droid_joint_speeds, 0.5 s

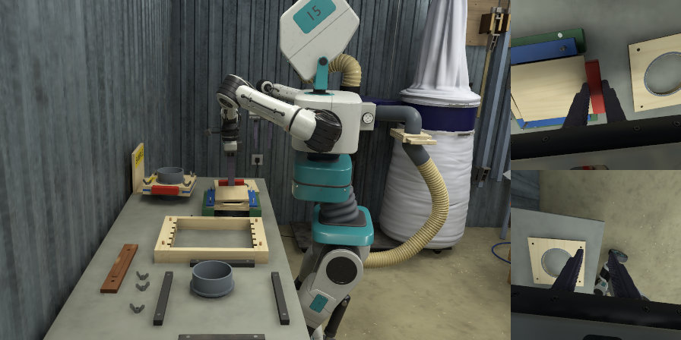R joints 131 95 -116 124 -84 104 -72, 310 -420 168, 0 0 -100, -98 -22 0, 47. L joints 110 -14 -118 77 -58 65 91, 386 -123 83, -5 -2 -100, 22 -97 0, 23. Torso joints 362. Base. Camera 47 1546 608, 14 -95 -27, -99 -16 4

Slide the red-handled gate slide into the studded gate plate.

[0.00, 0.00, 0.00, 0.00, 0.00, 0.00, 0.00, 0.63, 0.01, -0.04, -0.04, 0.02, -0.05, -0.05, 0.06, 1.00, 0.000, 0.000, 0.000, 0.000]
